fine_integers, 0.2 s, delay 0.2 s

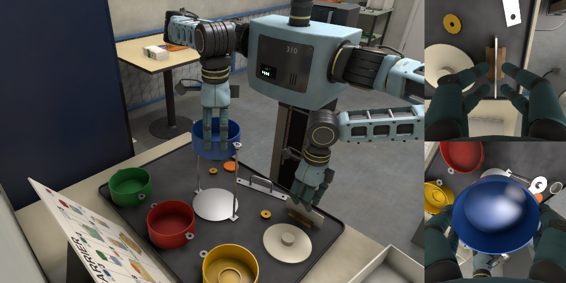R 459 65 254, -1 1 -100, -70 -71 0, 111, tips 19 -62 131, 19 66 131, -19 66 131, -19 -63 132. L 320 265 72, 0 0 -100, -100 0 0, 15, tips 19 16 131, 19 -16 131, -19 -16 131, -19 16 131. Base. Camera 891 513 629, -57 -61 -55, -73 69 0
45878,6532,25364,-29031,11902,263,11088,1859,-6155,13053,1857,6553,13089,-1857,6563,13103,-1857,-6301,13151,32000,26464,7159,22246,-22176,-45,1549,1857,1607,13105,1857,-1562,13108,-1857,-1563,13108,-1857,1550,13106,0,0,0

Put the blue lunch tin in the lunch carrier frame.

45911,6551,19256,-29031,11904,269,9605,1759,-3554,13453,1957,2955,13682,-1757,3164,13703,-1657,-3598,13652,32004,26453,7160,22249,-22179,-54,1542,1857,1570,13120,1857,-1599,13120,-1857,-1600,13119,-1857,1587,13117,-7,-5,1
